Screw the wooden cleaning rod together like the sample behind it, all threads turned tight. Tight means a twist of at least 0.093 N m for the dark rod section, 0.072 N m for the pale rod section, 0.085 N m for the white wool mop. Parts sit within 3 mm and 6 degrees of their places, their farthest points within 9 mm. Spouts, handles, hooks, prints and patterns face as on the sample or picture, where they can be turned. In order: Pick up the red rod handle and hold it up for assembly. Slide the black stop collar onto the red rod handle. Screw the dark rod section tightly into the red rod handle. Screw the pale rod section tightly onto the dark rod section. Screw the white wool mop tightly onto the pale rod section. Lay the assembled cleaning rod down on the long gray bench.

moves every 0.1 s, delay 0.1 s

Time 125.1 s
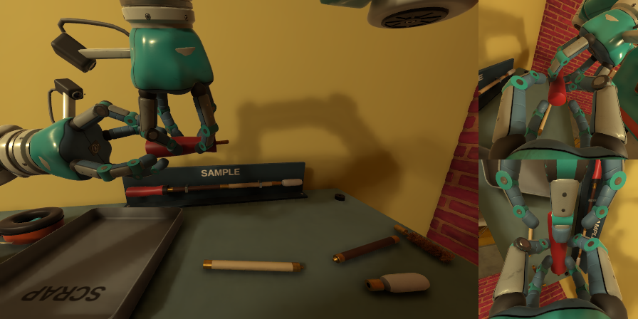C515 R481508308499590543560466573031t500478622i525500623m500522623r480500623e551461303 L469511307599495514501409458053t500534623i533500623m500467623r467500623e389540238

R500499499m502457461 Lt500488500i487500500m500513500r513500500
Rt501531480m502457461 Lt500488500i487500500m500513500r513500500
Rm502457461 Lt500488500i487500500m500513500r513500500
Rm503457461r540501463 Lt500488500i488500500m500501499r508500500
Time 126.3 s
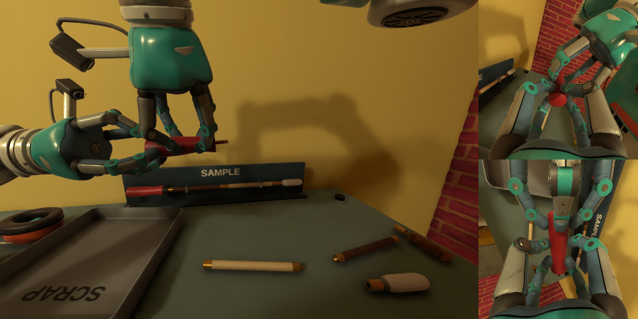C515 R481508308499590543559466573031t500478622i525500623m500522623r480500622e551461303 L470511307599495514502409458021t500514620i515500622m500479623r481500623e389540238

Rt501530480i455501460m503457461r540501464
Rt501525486i460501471m502462471r535501473 Li462499462
Rt500510496i482500492m502483492r516500492 Li462499463r544499458
R501498499t500499500i501500500m500501500r499500500
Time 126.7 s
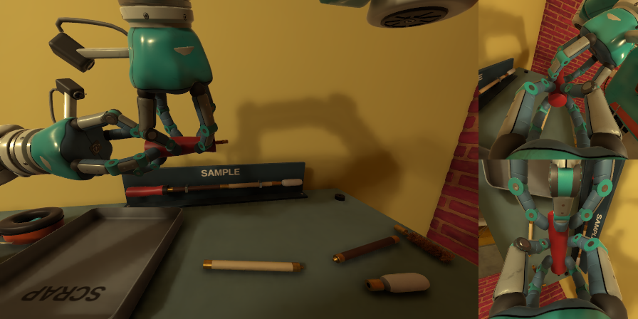C515 R481508307499590543559466573031t500478622i525500623m500522623r480500623e551461303 L470511307599495514502409458021t500513620i514500622m500479623r481500623e389540238

Rt500498500i502500500m500502500r498500500
Rt500498500i503500500m500503500r496500500
Rt500497500i503500500m500504500r496500500
Rt500488500i511500499m500513500r485500500 Lt500480486i466499470m499542465r540499465
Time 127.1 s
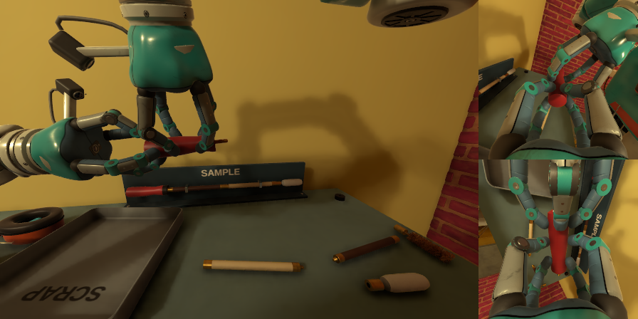C515 R481508307499590543559466573038t500474622i528500624m500525623r477500623e551461303 L469511307599495514502409458021t500513620i514500621m500479623r481500623e388540238

Rt500486500m500514500r483500500 Lt500485490i471498478m499537473r536498473
Rt500490500i507500499m500513499r488500500 Li471498478m499537474r536498473
Rt500498500i502500500m500505500r496500500 Li471498478m499537473r536498472
Rm500499500 Li471498477m499537473r536498472
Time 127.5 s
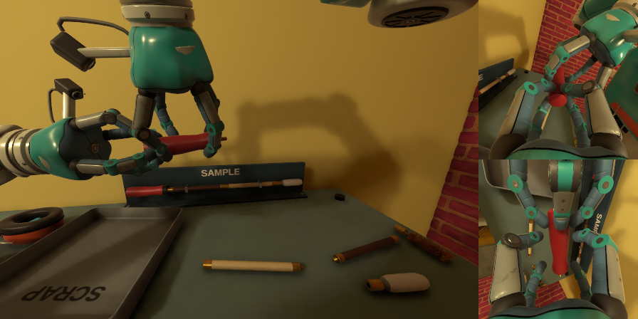C515 R481508307499590543559466573064t500462623i537500623m500539623r462500623e551461303 L469511307599495514502409458021t500514620i515500622m500479623r481500623e388540238

Li471498477m499537473r536498472
R500498499 Lt500484490i471498478m499537473r536498472
R501495498 Li471497478m498537473r536498472
R505491497 Li471497478m498537473r536498472
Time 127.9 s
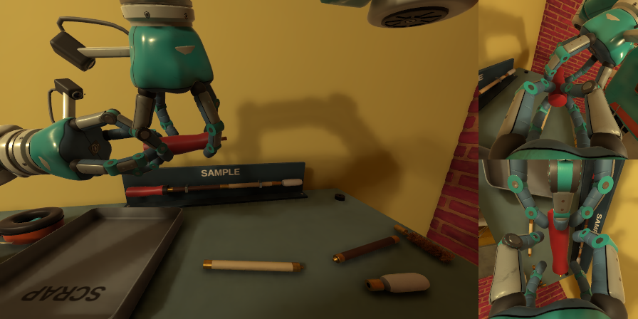C515 R481508307499590543559466573061t500463623i537500623m500537623r463500623e551461303 L469511307599495514502409458021t500514620i515500621m500479623r481500623e389540238

R520488501 L500498499t500484491i471497478m498538473r536497472
R537487507e538484502 L499497499500500499500i471497479m498538473r536497472
R550493515499500500500e553485501 L498496499501500496500i471497479m498538473r536497472
R555500520e559497500 L496494498501500494500i471497478m498538472r536497471
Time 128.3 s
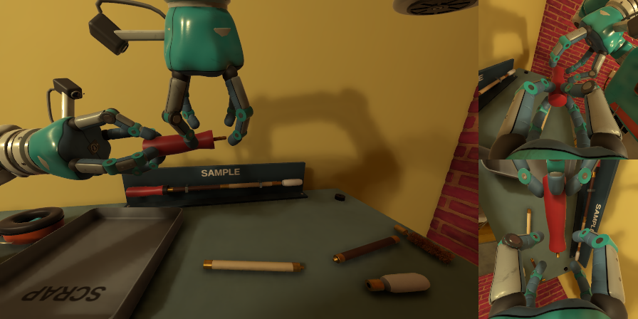C515 R492503309499590543559466573060t500463623i537500623m500537623r463500623e560457304 L469510307599494514500409458021t500514620i515500621m500479623r481500623e389540237

R556508523499500499500 L493493498501500492500i471497478m498538472r536497471
R555510525499500499500 L492491498502500491500i471497478m498538472r537497471
R554513525 L492491497502500490500t500481487i468497474m498541467r540497466
R554514526499501499500 L492490497502500490500t500478485i465497469m498544462r542498461
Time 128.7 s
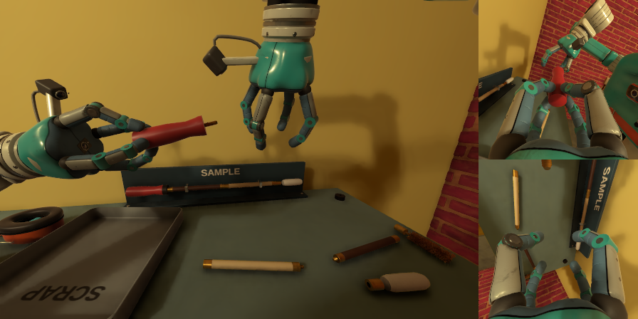C515 R516507320500591542559466573060t500463623i537500623m500537623r463500623e586458303 L466507306597481514489411456021t500514621i515500621m500479623r481500623e391543235

R553516527 L492491498501500491500t500476482i462498464m499546456r544498456
R552518527499500499500e546516481 L494493498501500492500i462498464m499546456r544498455
R552519527499500499500 L496494498501500494500i462498464m499546456r544498455
R551520527499501499500 L497495499501500496500i462497465m499545457r544498456
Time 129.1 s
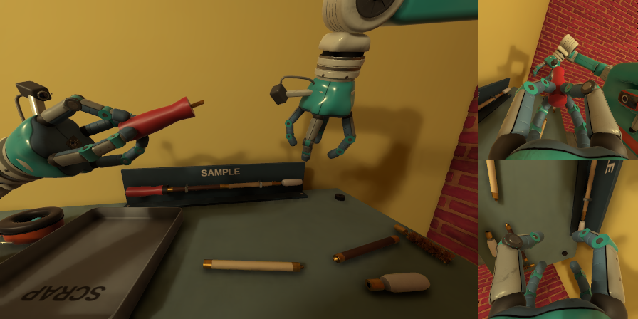C515 R539515332501591540559467573060t500463623i537500623m500537623r463500623e607464296 L463504306594469514478414454021t500513620i514500621m500479623r481500623e396547233

R550521528 Lt499477483i462497465m498545457r544498457
R549523529499500499500 L499498499500500499500i462497465m498545457r544498457
R548525528 Li463497465m498546457r544498456
R546527528 Li463497465m498546457r544498456
